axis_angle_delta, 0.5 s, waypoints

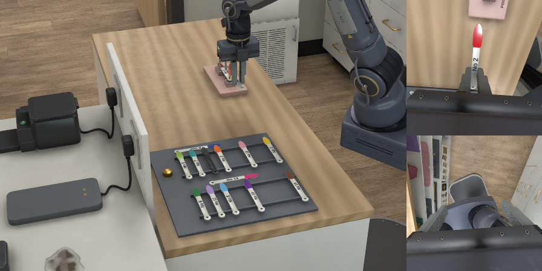R 251 -169 281, 0 0 -100, -31 -95 0, 110. L 423 323 113, 0 0 -100, -55 -84 0, 11. Base. Camera -666 1672 1000, 57 -63 -53, -75 -66 -2

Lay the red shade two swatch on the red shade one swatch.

right position: 0.0 -0.1 0.0
left position: 14.4 -12.0 -0.6; rotation: -0.28 -0.96 0.02 0.3; gripper: 0.8
base: 0.0 0.0 0.0
